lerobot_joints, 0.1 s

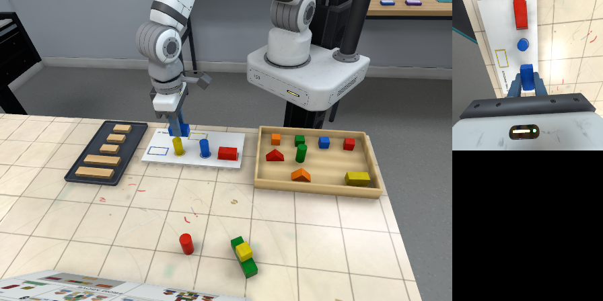R joints -4 31 107 0 43 57, 571 39 113, -1 0 -100, 79 61 -1, 24. Torso joints 438. Base. Camera 847 527 566, -47 -53 -71, -72 70 -4
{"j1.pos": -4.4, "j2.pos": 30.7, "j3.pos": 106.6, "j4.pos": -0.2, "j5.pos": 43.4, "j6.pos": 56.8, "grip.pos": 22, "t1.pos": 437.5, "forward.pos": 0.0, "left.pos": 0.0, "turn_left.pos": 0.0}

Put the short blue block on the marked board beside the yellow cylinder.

{"j1.pos": 0.5, "j2.pos": 34.7, "j3.pos": 102.3, "j4.pos": -0.4, "j5.pos": 43.1, "j6.pos": 52.5, "grip.pos": 0, "t1.pos": 437.5, "forward.pos": -0.1, "left.pos": 0.0, "turn_left.pos": 0.0}
